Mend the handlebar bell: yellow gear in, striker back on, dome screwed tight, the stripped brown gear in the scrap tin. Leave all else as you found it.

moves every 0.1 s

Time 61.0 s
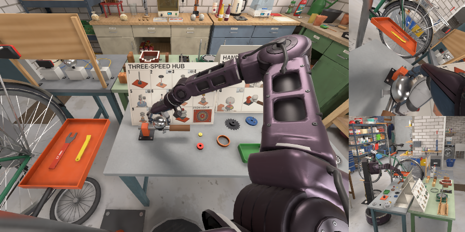C547 R484613347500600500403500524066t512500605i520578606m505579606r492534555l482533549e559535322 E473547

R500499497499523500500l500500501e492484498
R500500497499527499500
R500500499500533500500
R499499501501538500500
R499499501501544500500
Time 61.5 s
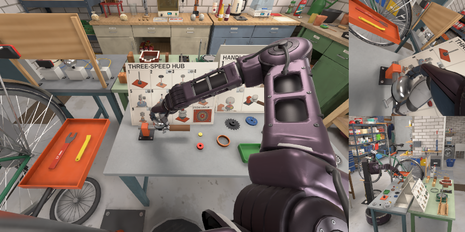C547 R484613347501600499427501568066t512500605i520578606m505579606r492534555l482533550e560536322 E473547

R498499500501552500500e482511509
R498499499501557500500
R498499499501559500500e455498511
R499500498500559500500e444487508
R499500499500560499500e432470501
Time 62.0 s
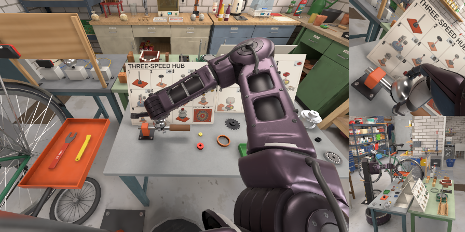C547 R484613347499600499511501599066t512500605i520578606m505579606r492534555l482533550e544538327 E473547

R500500499500560499500e429466494
R500499499500560498500e429466486
R501498499500560499500e435474482
R500498499500559499500e446487484
R499498499500545500500
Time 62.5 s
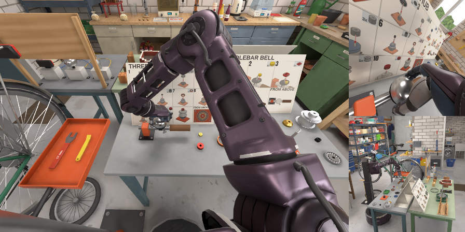C547 R485613347500600500588500548066t512500605i520578606m505579606r492534555l482533550e515526322 E473547

R498499499500524500500e484501496
hold
hold
hold
Rt500504500i500497500m501496500
